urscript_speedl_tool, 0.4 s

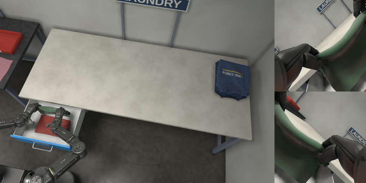R -602 1653 648, 0 83 55, 0 -55 83, 3, tips 18 33 104, 17 49 106, 3 47 105, -11 42 102, -23 43 92. L -793 1653 683, 19 83 52, -30 55 -78, 0, tips 20 -37 103, 19 -52 107, 3 -44 104, -11 -41 103, -23 -42 92. Base. Camera 2467, 2 89 45, 100 -2 0

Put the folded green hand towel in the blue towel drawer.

speedl(in_tool([0.001, -0.003, 0.008, -0.01, 0.01, 0.00]), a=5) # right
rq_move(255) # right
set_thumb([0.000, 0.000, 0.000]) # right
set_index([0.000, 0.000, 0.000]) # right
set_middle([0.000, 0.000, 0.000]) # right
set_ring([0.000, 0.000, 0.000]) # right
set_little([0.000, 0.000, 0.000]) # right
speedl(in_tool([-0.001, 0.003, 0.007, 0.01, 0.00, 0.00]), a=5) # left
rq_move(255) # left
set_thumb([0.000, 0.000, 0.000]) # left
set_index([0.000, 0.000, 0.000]) # left
set_middle([0.000, 0.000, 0.000]) # left
set_ring([0.000, 0.000, 0.000]) # left
set_little([0.000, 0.000, 0.000]) # left
set_base([0.000, 0.000, 0.000])
